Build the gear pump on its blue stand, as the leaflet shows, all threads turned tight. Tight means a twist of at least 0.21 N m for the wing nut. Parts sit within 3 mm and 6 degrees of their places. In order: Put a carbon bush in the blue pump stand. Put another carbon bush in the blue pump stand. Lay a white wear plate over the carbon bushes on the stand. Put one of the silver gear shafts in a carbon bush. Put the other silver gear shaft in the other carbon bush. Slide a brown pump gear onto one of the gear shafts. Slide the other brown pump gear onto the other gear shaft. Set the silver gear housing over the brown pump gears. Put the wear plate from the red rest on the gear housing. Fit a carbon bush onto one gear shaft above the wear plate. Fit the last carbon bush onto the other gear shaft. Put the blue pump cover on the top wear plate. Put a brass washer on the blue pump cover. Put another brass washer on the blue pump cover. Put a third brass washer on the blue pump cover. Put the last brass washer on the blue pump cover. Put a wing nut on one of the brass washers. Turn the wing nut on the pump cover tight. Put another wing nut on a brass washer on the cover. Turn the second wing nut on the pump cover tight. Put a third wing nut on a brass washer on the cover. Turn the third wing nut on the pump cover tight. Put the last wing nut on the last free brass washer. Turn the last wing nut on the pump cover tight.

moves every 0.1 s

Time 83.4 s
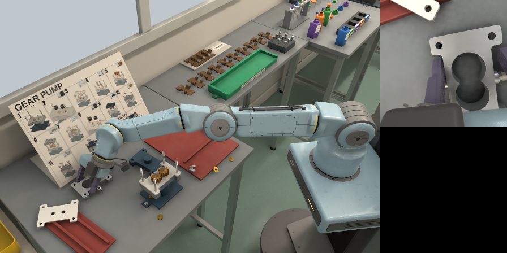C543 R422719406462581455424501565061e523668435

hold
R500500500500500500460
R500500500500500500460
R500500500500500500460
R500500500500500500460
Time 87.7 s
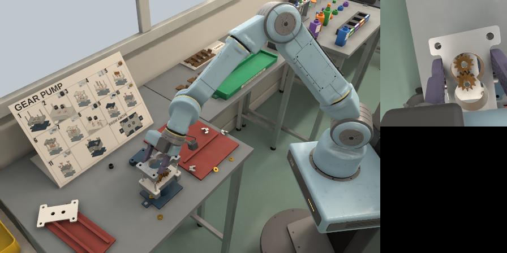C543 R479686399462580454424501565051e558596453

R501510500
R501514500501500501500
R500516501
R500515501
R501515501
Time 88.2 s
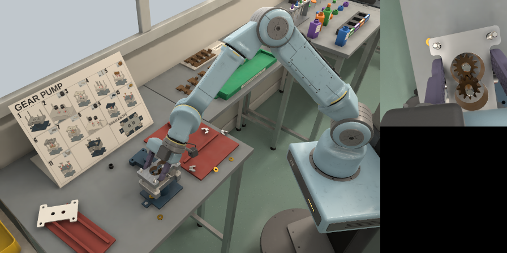C543 R479694399461580455424501566051e554600453

R501514501
R501510500
R500505500
R500501500
hold
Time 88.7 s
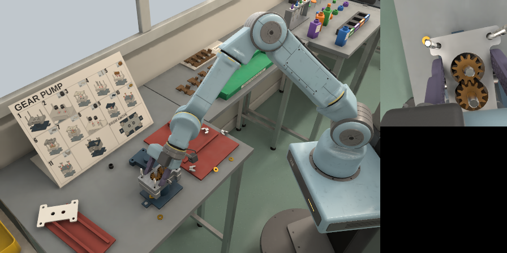C543 R479700399461581455425500566051e551604454

R501499501
hold
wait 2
R500500500500500500510
R500500500500500500506
hold
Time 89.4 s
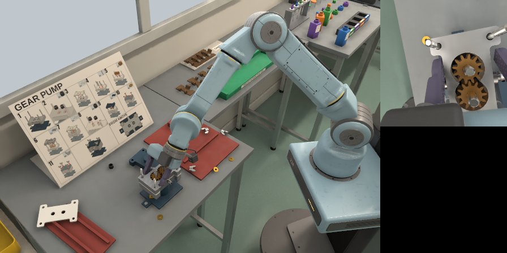C543 R479700399461580455424500565058e551604454

hold
R500499500
R501495499
R501486499
R500473499
R494463498500502500500
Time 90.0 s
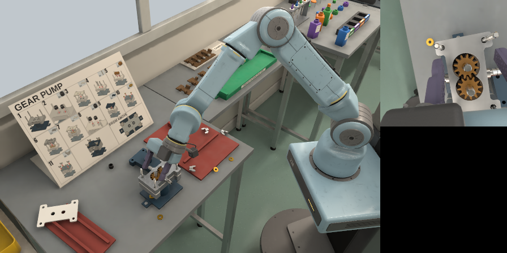C543 R479691399461580455425500566058e554600453

R484459495499505500500
R472462492499507501500
R461472490499510502500
R454482488499512502514
R451492487499513502500
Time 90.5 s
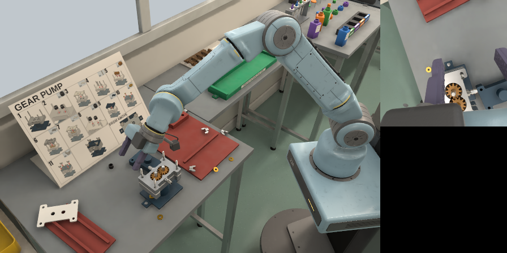C543 R460676394452579461437500578061e555597440

R449498487499514502500
R449503487499514502500
R449507487499514503500
R450510488499514503500
R454515488499513502500
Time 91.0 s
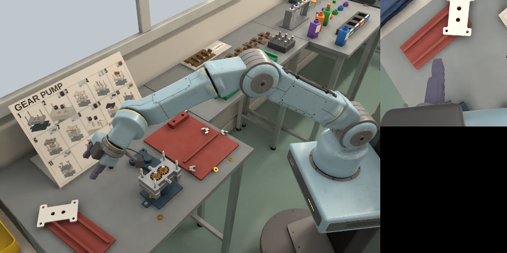C543 R433679388441576474459499591072e541615421

R459521490499512502500
R464527491499510502500
R470533493499508502500
R476537494499507502500
R482542496500505501500
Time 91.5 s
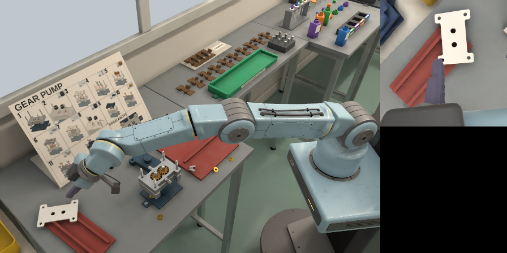C543 R416695384435574483474499597072e529645411

R488546497500503501500
R494540499
R498528500
R499514500
hold
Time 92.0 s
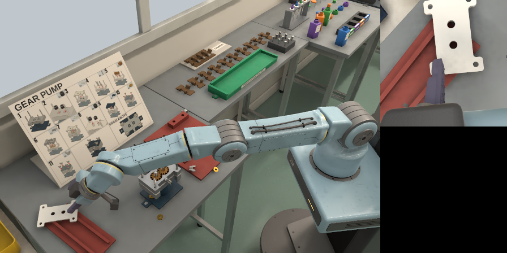C543 R414711383434574484476499597072e526664410

R500500500500501500500
hold
hold
R500506501500499500500
R500510501
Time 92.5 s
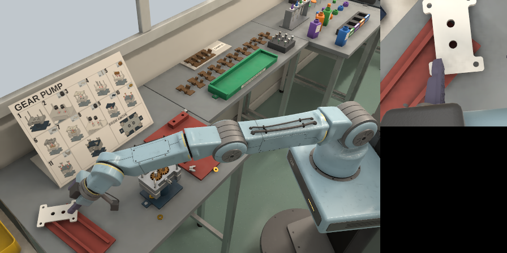C543 R414712384434574485476499597072e526664410

R500511500
R500507499
R500505500
R501505500
R504504498
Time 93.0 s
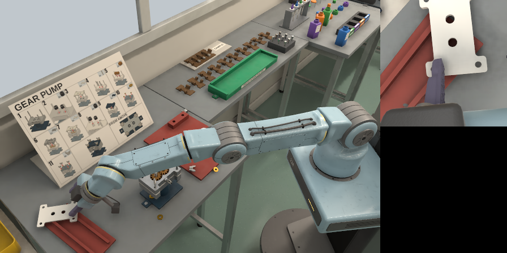C543 R414715384434573484476499597072e526666410

R508504495
R510504493500499499500
R511503492
R511503493
R511504493
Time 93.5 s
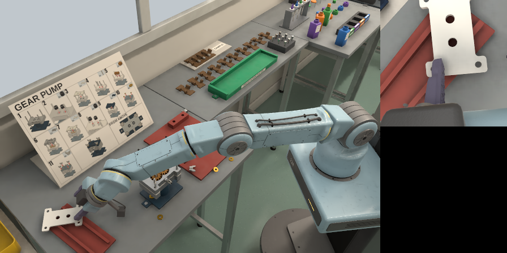C543 R419715380434573484476500597072e528654407

R511504493500499499500
R510504494
R506504496
hold
hold
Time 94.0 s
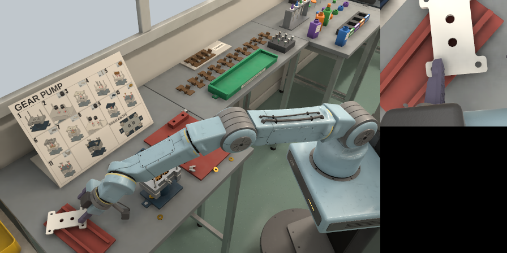C543 R422715378434574483475500597072e530649406

R507504495501498498500
R514504490501496497500
R517504487501495497500
R518504488501495497500
R519504487501495496500
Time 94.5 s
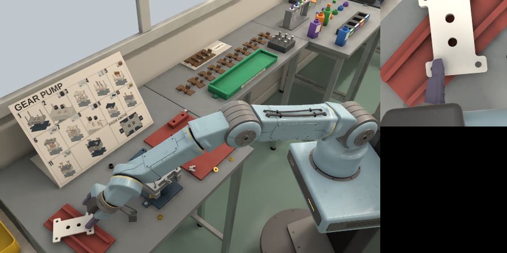C543 R429715373438576479468499595072e532643405

R520504486502495496500
R519504486502495496500
R519504487501495496500
R518504488501495497500
R516502489501496497500
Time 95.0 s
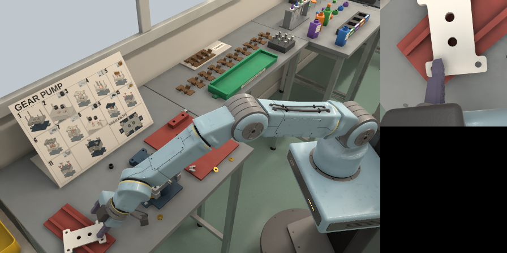C543 R438715366444580476460499591072e535636403

R509497492
R501490496501499498489
R492487493502501497500
R487490488502502495500
R486494485502502494500
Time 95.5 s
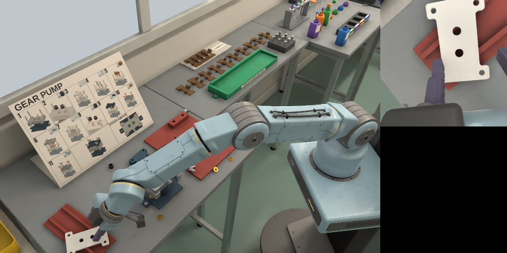C543 R436711361450584479460500592061e535640400

R489494489502502495500
R492496491502502496500
R494497492502501497500
R496499496
hold
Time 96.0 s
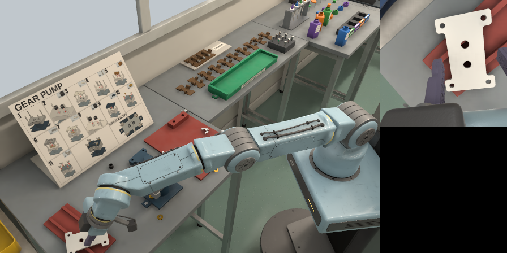C543 R432709357454587482462499593061e531658397

hold
hold
hold
R499506500500501500500
R498513501500502500500
R499516500
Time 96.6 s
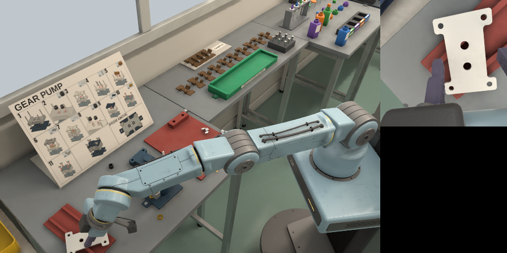C543 R432711358454587483464499593061e531661397

R500514500
R500509500
R499506501
hold
hold
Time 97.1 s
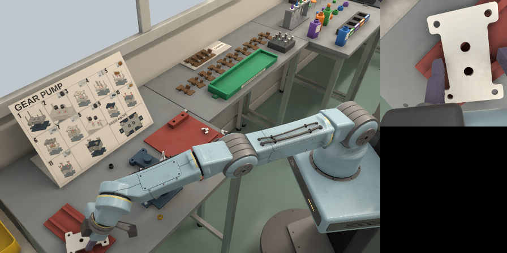C543 R432716358454587483464499593061e531664397

R500500500
R500500500500500500460
R500500500500500500460
R500500500500500500460
R500500500499500500460
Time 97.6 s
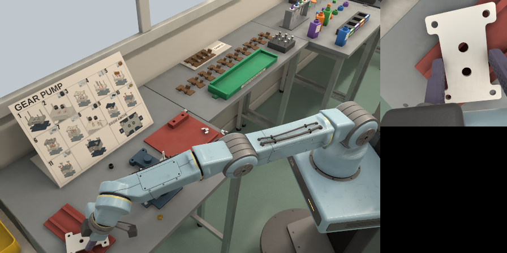C543 R432716358454587483464499593051e531664397

R500500500500500500490
R500500500500500500490
R500500500500500500490
hold
hold
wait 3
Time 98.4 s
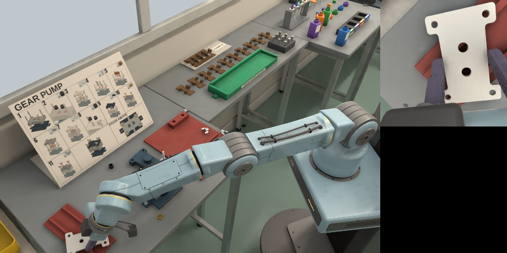C543 R432716358454587483464500593051e531663397

R500490500
R501478501
R505467505500499500500
R509461508500498500500
R513462513500496500500
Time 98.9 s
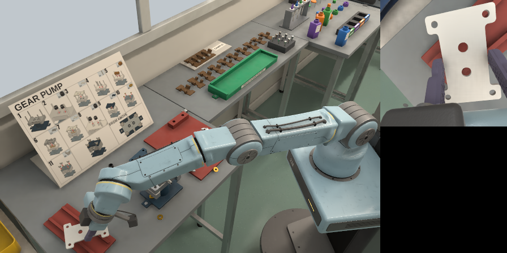C543 R433703360454587482463500593051e533648398

R517468516500495500500
R520473519500494500500
R525476523500493499500
R530479529501492499500
R534482532501491500500
